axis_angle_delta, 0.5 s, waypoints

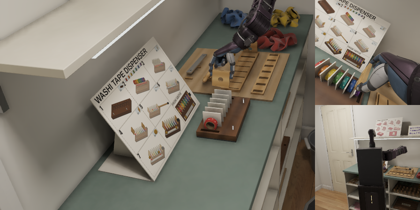R 550 -63 137, 16 25 -95, 96 -27 9, 37, tips 12 5 105, 12 71 105, 6 38 53, -8 35 47, -18 35 43. Base. Camera 530 1129 785, 18 -83 -53, -98 -12 -14

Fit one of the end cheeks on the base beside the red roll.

position: 3.6 11.7 1.7; rotation: 0.23 -0.93 0.30 2.0; gripper: 2.2; thumb: 0.0 2.2 -0.2; index: 0.2 -2.2 -0.3; middle: 0.0 0.0 0.0; ring: -0.1 0.1 -0.1; little: 0.1 -0.1 0.1
